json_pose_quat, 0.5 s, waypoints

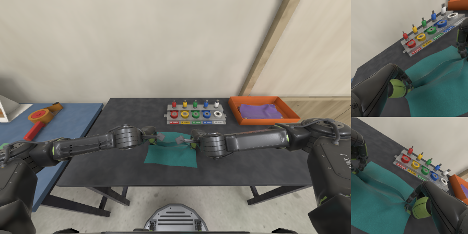R 397 -78 889, 0 15 -99, 100 -5 0, 0, tips 15 40 123, 16 56 124, 7 45 62, -10 43 56, -22 42 51. L 413 102 890, -2 -16 -99, -100 6 2, 0, tips 15 -48 123, 16 -63 125, 7 -45 63, -10 -43 56, -22 -42 51. Base. Head 0 46. Camera 103 0 1396, 69 0 -72, 0 -100 0
{"right": {"position": [0.397, -0.078, 0.889], "rotation": [0.053, -0.722, -0.688, -0.053], "gripper": 0.000, "thumb": [0.015, 0.040, 0.123], "index": [0.016, 0.056, 0.124], "middle": [0.007, 0.045, 0.062], "ring": [-0.010, 0.043, 0.056], "little": [-0.022, 0.042, 0.051]}, "left": {"position": [0.413, 0.102, 0.890], "rotation": [0.063, 0.682, -0.727, 0.049], "gripper": 0.000, "thumb": [0.015, -0.048, 0.123], "index": [0.016, -0.063, 0.125], "middle": [0.007, -0.045, 0.063], "ring": [-0.010, -0.043, 0.056], "little": [-0.022, -0.042, 0.051]}, "base": [0.000, 0.000, 0.000], "head": [-0.001, 0.801]}

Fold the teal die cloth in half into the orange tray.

{"right": {"position": [0.397, -0.078, 0.896], "thumb": [0.016, 0.046, 0.121], "index": [0.017, 0.051, 0.123], "middle": [0.007, 0.045, 0.063], "ring": [-0.010, 0.042, 0.056], "little": [-0.021, 0.042, 0.051]}, "left": {"position": [0.413, 0.102, 0.897], "thumb": [0.016, -0.055, 0.121], "index": [0.016, -0.056, 0.123], "ring": [-0.011, -0.043, 0.056]}}
